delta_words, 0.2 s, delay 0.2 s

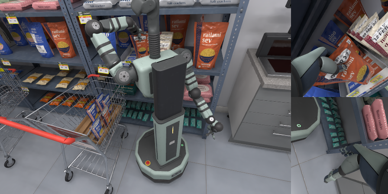R 455 1141 769, 20 97 -12, -15 15 98, 81, tips 13 -10 103, 18 89 104, 3 90 105, -11 90 102. L -80 480 1213, 4 97 25, -20 25 -95, 6, tips 14 -30 104, 18 -49 105, 3 -49 105, -10 -45 103. Base. Camera 1631, -5 67 74, 100 8 0

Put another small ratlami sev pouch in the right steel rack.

R right 0 L right 31 down 23 away 58 cw 2 close 4t499497499i500501500m500500500r499500500 B500500500
